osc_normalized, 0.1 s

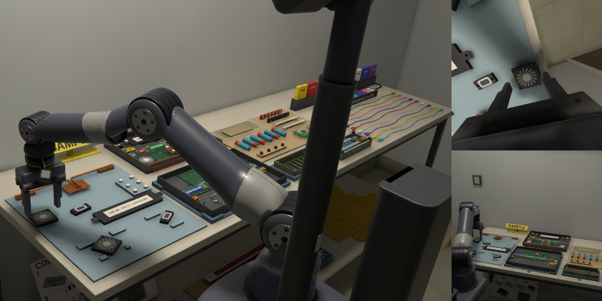R 664 234 46, 0 0 -100, 6 100 0, 68. Base. Camera -409 768 809, 59 -67 -44, -71 -70 10

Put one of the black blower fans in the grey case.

[0.001, 0.001, -0.031, 0.000, 0.000, 0.000, -0.23, 0.000, 0.000, 0.000]
